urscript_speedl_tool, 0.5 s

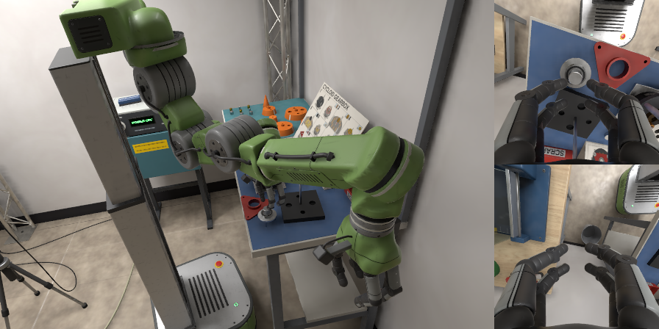R 142 480 314, 0 100 0, -39 0 92, 25, tips 18 -20 146, 18 21 146, -18 21 146, -18 -20 147. L 7 673 774, 0 100 0, -40 0 91, 28, tips 18 22 146, 18 -22 146, -18 -21 147, -18 21 146. Base. Camera 759, -6 56 83, 99 11 0

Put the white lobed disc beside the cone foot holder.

speedl(in_tool([0.000, 0.001, -0.001, 0.00, 0.00, 0.00]), a=5) # right
rq_move(205) # right
set_thumb([0.000, 0.000, 0.000]) # right
set_index([0.000, 0.000, 0.000]) # right
set_middle([0.000, 0.000, 0.000]) # right
set_ring([0.000, 0.000, 0.000]) # right
speedl(in_tool([-0.066, 0.159, -0.109, 0.00, 0.00, 1.05]), a=5) # left
rq_move(224) # left
set_thumb([0.000, -0.007, 0.001]) # left
set_index([0.000, 0.006, 0.001]) # left
set_middle([0.000, 0.005, 0.000]) # left
set_ring([0.000, -0.005, 0.000]) # left
set_base([0.000, 0.000, 0.000])
